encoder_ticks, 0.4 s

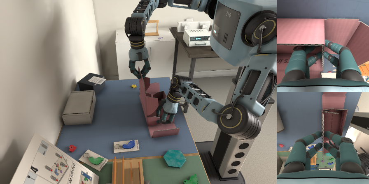R joints 100 12 -106 84 105 -80 -117, 459 2 233, -7 -1 -100, -99 -10 7, 5, tips 19 -10 131, 19 11 131, -19 9 131, -19 -9 131. L joints 33 39 -79 117 19 -82 -7, 369 107 27, 34 3 -94, -10 100 0, 0, tips 18 6 129, 19 -7 128, -19 -6 127, -19 7 127. Torso joints 784. Base. Camera 507 770 690, -4 -81 -59, -100 6 -2
3187,2183,844,3001,3244,1143,712,5,19,-10,131,19,11,131,-19,9,131,-19,-9,131,2423,2493,1145,3375,2269,1113,1972,0,18,6,129,19,-7,128,-19,-6,127,-19,7,127,784,0,0,2048

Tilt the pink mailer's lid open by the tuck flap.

3187,2182,845,2997,3245,1142,710,0,19,-1,127,19,-3,125,-19,-7,124,-19,7,124,2419,2491,1140,3362,2265,1123,1972,0,19,-6,123,19,8,120,-19,6,121,-19,-5,121,783,0,0,2048
